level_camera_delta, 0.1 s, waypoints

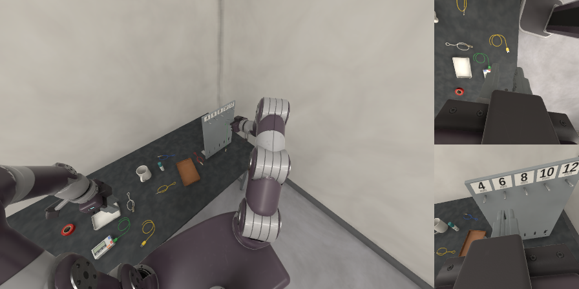R 67 576 684, -60 37 71, 76 -1 65, 3. L -388 559 182, 10 99 3, 51 -3 -86, 27. Base. Camera 1028, 0 76 65, 100 0 0

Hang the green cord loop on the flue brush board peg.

R480505520500499500497 L500500500 B501500500
